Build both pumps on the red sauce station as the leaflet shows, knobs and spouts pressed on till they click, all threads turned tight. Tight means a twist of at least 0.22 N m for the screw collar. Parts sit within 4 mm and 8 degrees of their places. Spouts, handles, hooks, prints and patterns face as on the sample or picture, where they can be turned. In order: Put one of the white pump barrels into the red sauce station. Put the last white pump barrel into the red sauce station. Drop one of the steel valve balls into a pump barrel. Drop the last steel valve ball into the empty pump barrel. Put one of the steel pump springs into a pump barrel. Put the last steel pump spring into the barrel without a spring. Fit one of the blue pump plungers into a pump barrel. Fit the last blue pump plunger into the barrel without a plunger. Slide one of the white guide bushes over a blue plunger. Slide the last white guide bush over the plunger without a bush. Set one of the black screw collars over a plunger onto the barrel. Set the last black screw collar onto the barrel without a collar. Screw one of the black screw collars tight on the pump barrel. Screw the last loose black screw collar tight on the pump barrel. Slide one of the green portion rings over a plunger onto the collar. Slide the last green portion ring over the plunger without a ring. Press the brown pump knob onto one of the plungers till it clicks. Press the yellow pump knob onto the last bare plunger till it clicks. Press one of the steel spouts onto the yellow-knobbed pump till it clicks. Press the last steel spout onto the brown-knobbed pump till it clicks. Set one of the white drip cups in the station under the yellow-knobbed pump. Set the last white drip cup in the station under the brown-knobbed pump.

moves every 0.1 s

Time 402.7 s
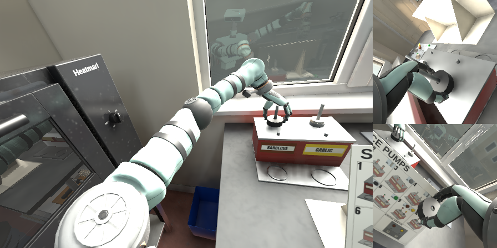C533 R639550253499600500534500594048t515509605i519569605m505568605e599522166 L571586366500600500415500553044t515488604i517429605m503435605e495549334 E554526

hold
Lt499487499i501509500m501506499
L495497491500503501500t500496500i501503500m501502500
Lt500501500i500499500m500499500
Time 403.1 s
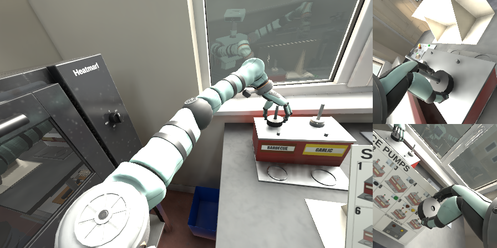C533 R639550253499600500534500594048t513509605i520569605m505569605e599522166 L571586366499600500415500553044t515488605i517428605m503434605e495549334 E554526

L495498492499499501500t500501500m501499500
L496498495499483501500t501501500i500498500m501499500e481508509
L497499496500466500500t501502500i500498500m501500500
L497499497500456500500t499492499i502504500m502504499
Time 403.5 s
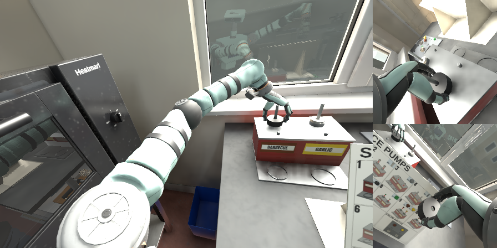C532 R639550253499600501534500594048t513509605i520569605m505569605e600522167 L571585365499600500405499530051t515492605i517426605m503430606e486551340 E554526

L497499498499450500500t499484498i502508500m502508498
L498499498499446500500t500478497i501511500m501512498
L499499498499445499500t503480497m500513497
L500499498500457499500t508481497i499510499m500513497
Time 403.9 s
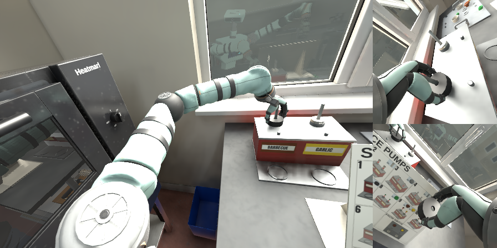C532 R640549254499600501534500594048t513509605i520569605m505569605e600523168 L570585365499600499411499454045t505487604i521429605m505430605e476544342 E554526

L500498498500479499500t514481497
L500498497500493500500t517482497i498510499m499511498
Lt518481497
hold
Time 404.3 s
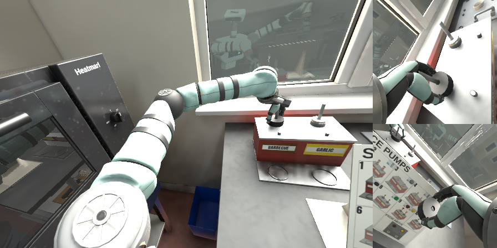C533 R640549253499600500534500594048t513509605i520569605m505569605e600523167 L570585365500600499420500439043t505486603i521430605m505432605e477542341 E554526

L501498496500511500500
L501499496499533500500
Rt499520497m501490498 L501499495499547500500
L502498494499552500500t512481496i498511499m500508498
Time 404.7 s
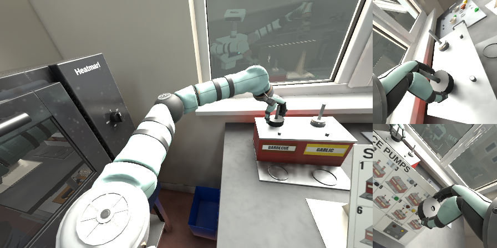C533 R640549253499600500534500594048t513509605i520569605m505569605e601522167 L570585366499600499403499478043t517487604i518427605m503434605e477547341 E554526

L503498491499552500500t505482497m501506499
L503498489500550500500t492483497i504512500m503506499
L501497489500544500500
L500497487499528500500
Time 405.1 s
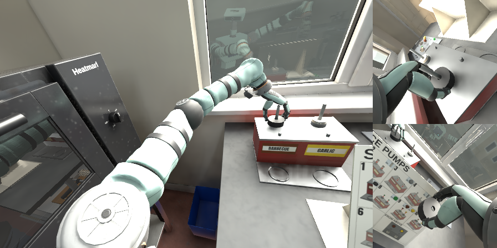C533 R639549253499600500534500594048t511509604i520569605m506569605e600522165 L570585366499600500411499546037t521483604i516428605m502439604e492550336 E554526

Rt502520497 L498497488500512500500
Lt498485497i503509500
Lt499487497
hold
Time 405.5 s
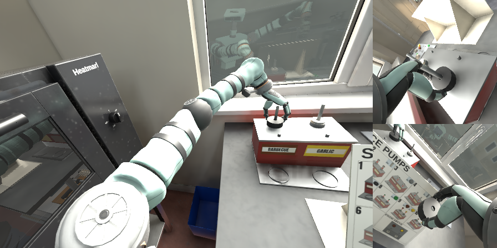C533 R639549253499600500534500594048t512509604i520569605m506569605e599522166 L570585366500600500415500553034t515482604i516429605m504440604e495550334 E554526

hold
hold
Rt503520497i498490499
hold
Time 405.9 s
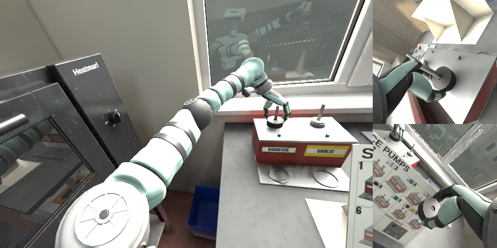C533 R639549253499600500534500594048t512509605i520569605m506569605e599522166 L570585366500600500415500553034t514481604i516429605m504440604e495550334 E554526

hold
hold
hold
hold
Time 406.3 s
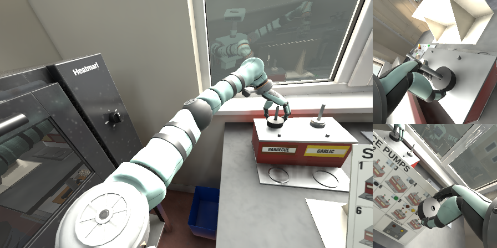C533 R639549253499600500534500594048t513509605i519569605m506569605e599522166 L570585366500600500415500553034t514481604i516429605m504440604e495550334 E554526

hold
hold
hold
Lt501490498i501509500
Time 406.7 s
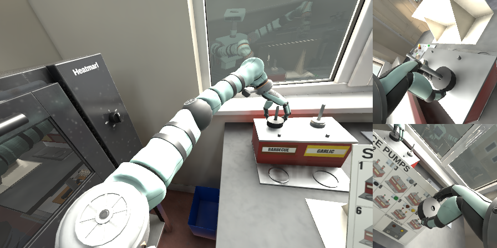C533 R639549253499600500534500594048t513509605i519569605m506569605e599522166 L570585366500600500415500553033t514481604i516429605m504440604e495550334 E554526

Lt501495499i501504500m500501500
Lt500501500i500499500m500499500
L497497491499499501500
L498497492499483501500t500501500i501498500m501498500
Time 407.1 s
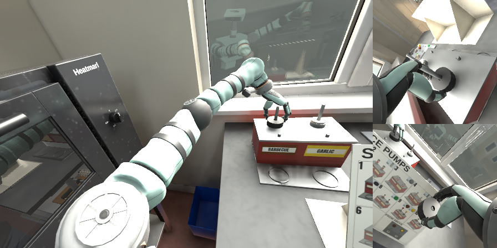C533 R639549253499600500534500594048t513509605i519569605m506569605e599522166 L570585365499600500415500552037t513483604i515428605m503439604e495550335 E554526

L498498494500466501500t501501500i501498500m501497500e461500515
L497498495500456500500t503493499i504502500m502501500
L498499495499450499500t504485498i504506500m501506499
L500499495499447499500t505478496i503510500m501509498
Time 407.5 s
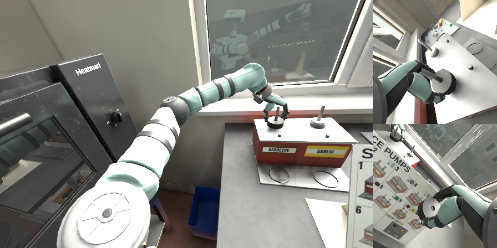C533 R639549253499600501534500594048t513509605i519569605m506569605e600523167 L570585365499600500400499503040t509485604i517428605m505437604e478548342 E554526

L502499495499446500500i501507500
L503498494499457499500t512483497
L504497493500478498500t512482496i500506499m500507499
L505498493t513483497i500506499m500507499
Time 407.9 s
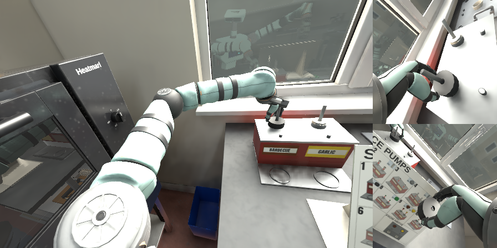C533 R640549253499600500534500594048t513509605i519569605m506569605e601523167 L570586366500600499420500440024t500476602i519436605m505445603e477542341 E554526

hold
Lt514483497i500505499m500507499
Rt500520497 Lt514483496i500505499
Lt514482496i500506499m499507498
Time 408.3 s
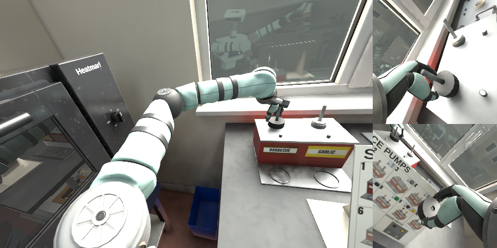C533 R640549253499600500534500594048t513509605i519569605m506569605e601523167 L570586366501600500421500439020t499475602i520438605m505447604e478542341 E554526

hold
hold
Lm500507498
hold
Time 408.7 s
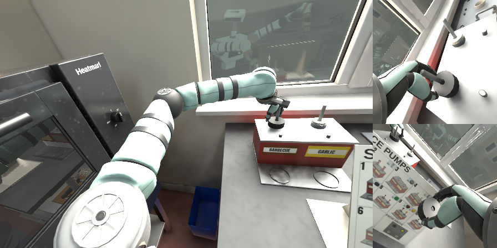C533 R640549253499600500534500594048t512509605i519569605m506569605e601523167 L570586366501600500421500439019t499475602i520439605m504448604e478542341 E554526

hold
hold
hold
hold
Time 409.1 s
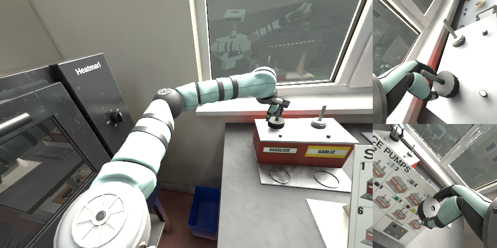C533 R640549253499600500534500594048t512509605i519569605m506569605e601523167 L570586366501600500421500439018t499474602i520439605m505449604e478542341 E554526

hold
Lt515482496i499506499
hold
hold
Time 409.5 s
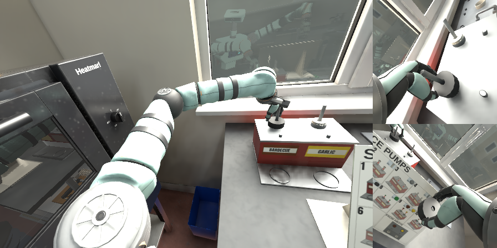C533 R640549253499600500534500594048t512509605i519569605m506569605e601523167 L570586366501600500421500439017t499474602i519439605m505449604e478542341 E554526

L505498492499523501500
L505498492499546501500
L505498491499553500500
L506498490499554500500
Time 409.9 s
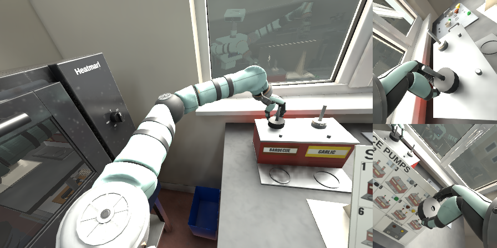C533 R640549253499600500534500594048t512509605i519569605m506569605e601523166 L570586366499600499403499477014t505471602i517437605m504451603e478547341 E554526

L505497488499551500500
L503497486499548500500
L500496487500536500500t505491497i503505499m500502499
L497497491500518500500i502505499m500503499
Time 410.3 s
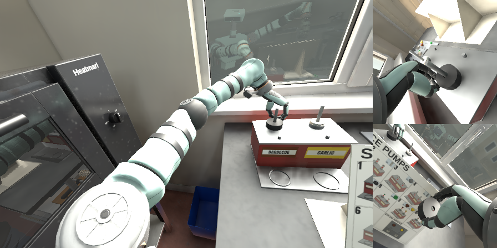C533 R639550253499600501534500594048t512509605i519569605m506569605e599522166 L571585365499600500414500551000t511462600i518444604m505454602e494550336 E554526

Lm500504499
Lt503493498
L495498494i501504500m500505499
Li501505499
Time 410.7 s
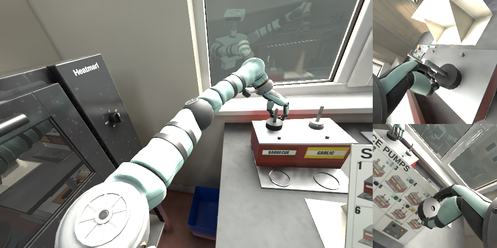C533 R639550253499600500534500594048t512509605i519569605m506569605e599522166 L571585365500600500416500554000t512459600i518444604m505454603e496550334 E554526

Lt503494498i501506499m500506498
Lt503493497
Li501506499m500506497
hold
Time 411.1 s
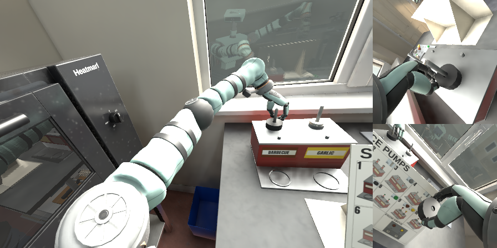C533 R639550253499600501534500594048t512509605i519569605m506569605e599522166 L571585365500600500416500554000t512459600i518444604m505454604e496550334 E554526

Lm499507497
Lt503493497i501506498
hold
hold
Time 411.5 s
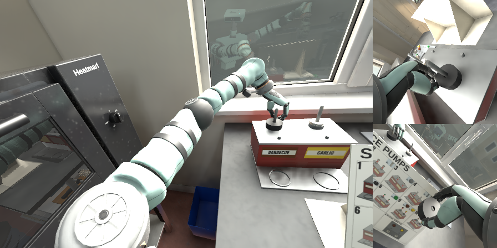C533 R639550253499600501534500594048t512509605i519569605m506569605e599522166 L571585365500600500416500554000t512458600i518445604m504455604e496550334 E554526

hold
hold
hold
hold
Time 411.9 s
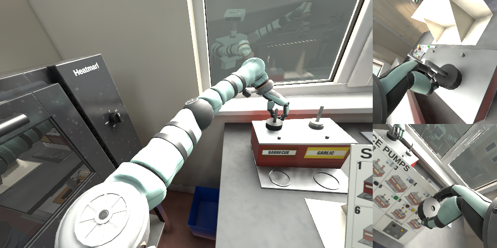C533 R639550253499600501534500594048t512509605i519569605m506569605e599522166 L571585365500600500416500554000t512458600i518445604m504455604e496550334 E554526

hold
Rt502520497
hold
hold
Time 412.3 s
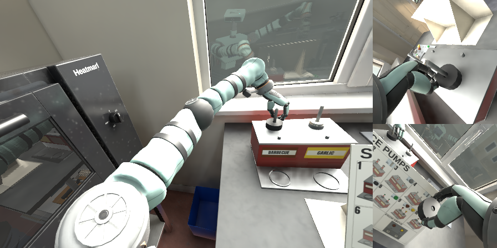C533 R639550253499600501534500594048t513509605i519569605m506569605e599522166 L571585365500600500416500554000t512457600i518445604m504455604e496550334 E554526

hold
hold
hold
Lt501503501i501501500m500499500
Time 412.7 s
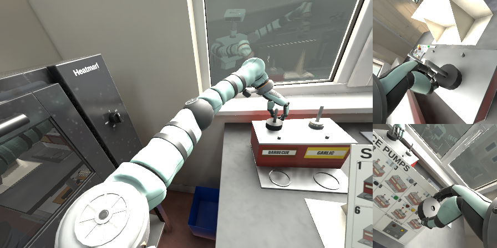C533 R639550253499600501534500594048t513509605i519569605m506569605e599522166 L571585365500600500416500554000t512457600i518445604m504455604e496550334 E554526

Lt500523505i502489501m501483502
L494498495500497501500t500537505i502481501m501475502
L494498496500482501500t501541504i502480501m501473501
L495499497499466500500t503536500i501486500e461500517
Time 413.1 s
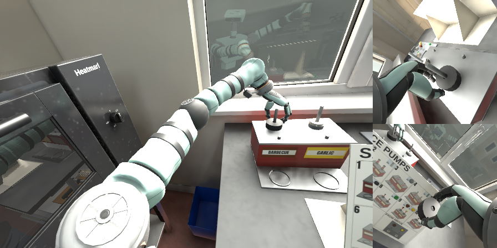C532 R639550253499600501534500594048t513509605i519569605m506569605e599522167 L571585365499600500410499544042t512486605i520429606m505433606e491551338 E554526

L497500498499456500500t501489500i501503500m500506499
L499501499499450500500t500497500i500504500m500505500
L501500498500447500500t500498500
L501498497500446499500t501509499i500504500m500505500
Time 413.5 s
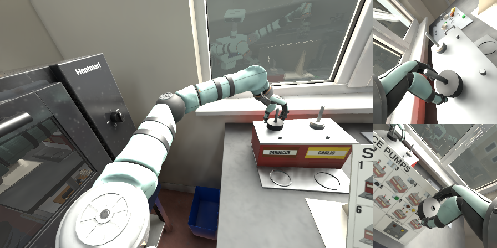C533 R640549254499600501534500594048t513509605i519569605m506569605e601523167 L570586365498600499402498482047t510491605i520429606m505433606e477544342 E554526

L501497496500458498500i500504500
L501497495500480499500i500504499m500506499
L502497495t510502501i500505500m500506500
Li500505500m500505500
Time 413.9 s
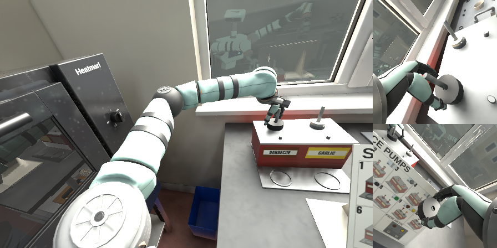C533 R640549254499600500534500594048t513509605i519569605m506569605e601523167 L570585365501600499421500439051t503500604i520433605m505438605e477541341 E554526

Lt510501501i500505500m500505500
Li500505500m500506500
Li500505500m500505500
Li500505500m500505500
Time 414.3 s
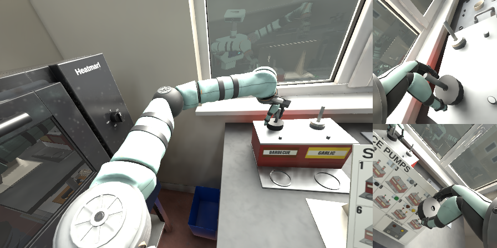C533 R640549253499600500534500594048t513509605i519569605m506569605e601523167 L570585365501600499421500439046t503502603i520440605m505446606e477541341 E554526

Li500505500m500506500
Li500505500m500505500
Li500505500m500506500
Lt509499501i500505500m500506500
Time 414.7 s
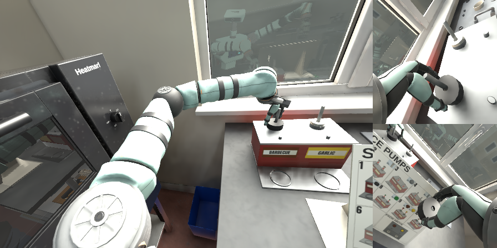C533 R640549253499600501534500594048t513509605i519569605m506569605e601523167 L570585365501600499421500439041t504502603i520446605m505452606e477541341 E554526

Li500505500m500506500
Li500505500
Li500505500
Li500506500
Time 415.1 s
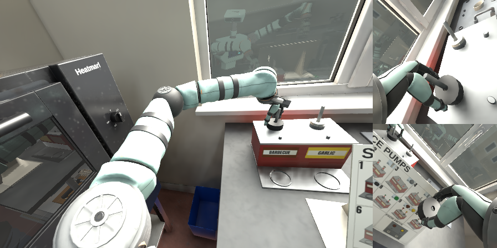C533 R640549254499600501534500594048t513509605i519569605m506569605e601523167 L570585365501600499420500439035t504502603i520451606m505458606e477541341 E554526

Lt509496502i499502499m500502499
Lt509486502i498505497m500506496
Lt509476501i498509495m499509494
Lt509473500i498510495m499509494
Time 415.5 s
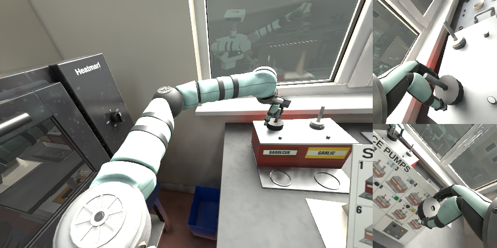C533 R640549254499600500534500594048t513509605i519569605m506569605e601523167 L570585365501600499421500439032t503501603i520452605m505460604e477541341 E554526

Li498510496m499508495
L502498496500509501500m500507496
L502498495500531501500
L502498496500548501500t508477500i498511496
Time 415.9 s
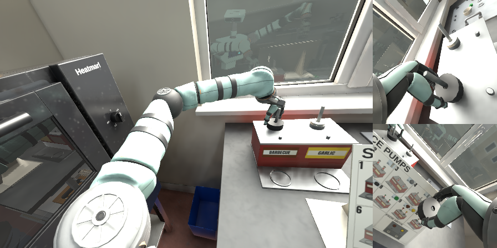C533 R640549254499600501534500594048t513509605i519569605m506569605e600523167 L570585365499600499410499457028t507497604i519451605m504463603e476543342 E554526

Rt500520497i500490499m499490498 L502498497500554500500t504479500i498514495m501505498
L501498495499553500500t503481497i496523493m500506499
L500497494499549500500t505483495i497520494
L498498493500544500500t504486495i498518494m500501499
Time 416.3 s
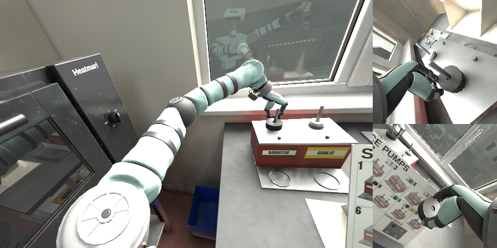C533 R639550253499600500534500594048t512509605i520569605m505569605e599522166 L571585366498600499403499523002t511476604i519455606m504469601e487550338 E554526

L495497493500529499500t503488496i497510495m500499498
Li498504498
L496498495500503500500
L497499496i501505497
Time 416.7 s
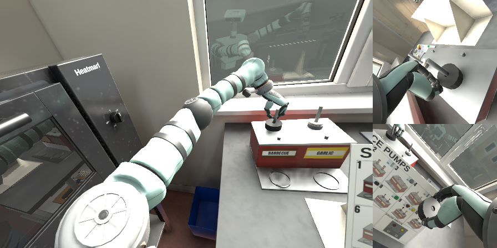C532 R639549253499600501534500594048t512509605i520569605m505569605e600522167 L571585365499600500416499554000t513471602i516464603m504467600e496550335 E554526

Lt500499503i504495502m501492505
hold
L498498497500500500500t500497502
Lt500494500
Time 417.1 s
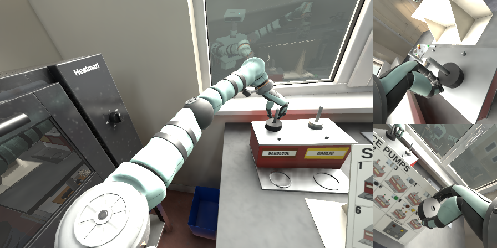C533 R639550253499600500534500594048t512509605i520569605m505569605e600522167 L571585366499600500415499553000t512471605i518462604m505460605e497549334 E554526

Lt500493499
Lt500493500
Lt501493498i501500500m500502499
Lt501494498i501499500m500502499
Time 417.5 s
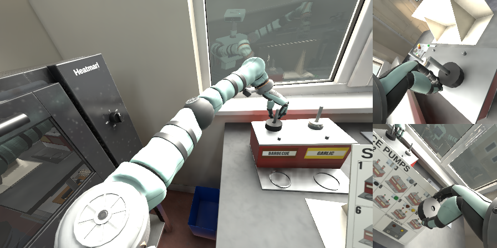C533 R639550253499600500534500594048t512509605i520569605m505569605e600522167 L571585366499600500415499553000t512468605i519461604m505459605e497549334 E554526

Lt501495498m500501499
Lt501495498m500501499
Rt502520497m500490498
hold
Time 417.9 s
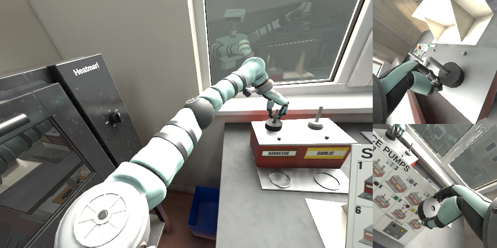C533 R639550253499600501534500594048t512509605i520569605m505569605e599522166 L571585366499600500415499553000t512467605i519461604m505459605e497549334 E554526

hold
hold
hold
hold
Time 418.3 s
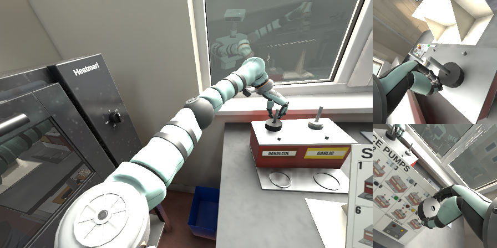C533 R639550253499600500534500594048t512509605i520569605m505569605e599522166 L571585366499600500415499553000t512467604i519461604m506459605e497549334 E554526

hold
hold
Li501498501
hold
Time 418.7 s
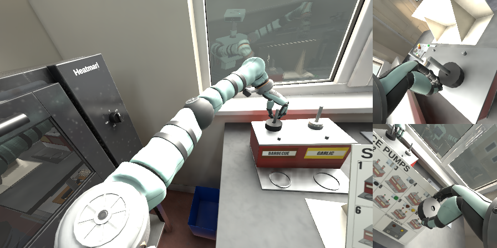C533 R639550253499600500534500594048t512509605i520569605m505569605e599522166 L571585366499600500415499553000t512467604i519461604m506459605e497549334 E554526

hold
hold
hold
hold
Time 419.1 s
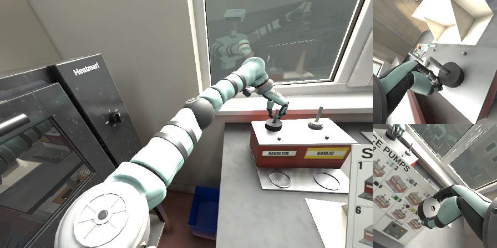C533 R639550253499600500534500594048t512509605i520569605m505569605e599522166 L571585366499600500415499553000t512467604i519461604m506459605e497549334 E554526

Lt501496499
hold
hold
hold
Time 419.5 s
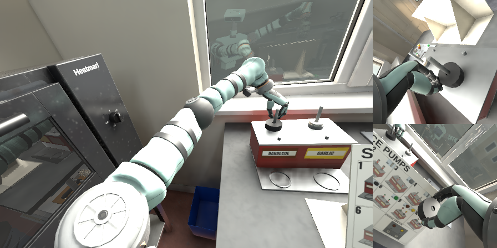C533 R639550253499600500534500594048t512509605i520569605m505569605e599522166 L571585366499600500415499553000t512468605i519461604m506459605e497549334 E554526

hold
Rt503520497i498489499
hold
hold
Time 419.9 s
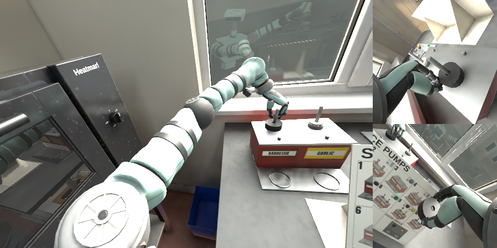C533 R639550253499600500534500594048t514509605i519569605m505569605e599522166 L571585366499600500415499553000t512468605i519461604m506459605e497549334 E554526

hold
hold
Rt500520497m501490498
hold
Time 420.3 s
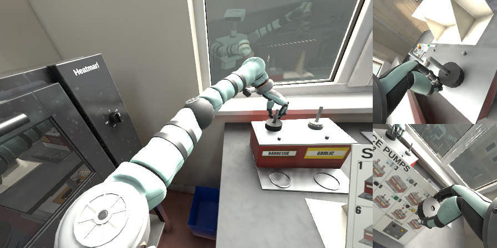C533 R639550253499600500534500594048t514509605i519569605m505569605e599522166 L571585366499600500415499553000t512468605i519461604m506459605e497549334 E554526

hold
hold
hold
Lt500498499i502496501m500499500
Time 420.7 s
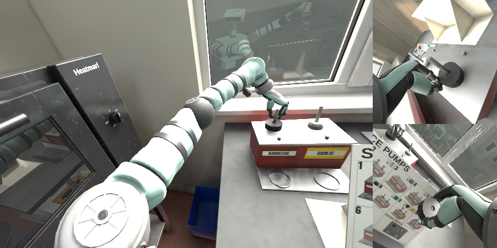C533 R639550253499600500534500594048t514509605i519569606m506569605e599522166 L571585366499600500415499553000t512468605i519461604m506459605e497549334 E554526

Lt500510501i504483504m501487503
Lt500527501i505468504m501475503
Lt500533500i503460502m500468501
Li502463501m499473499
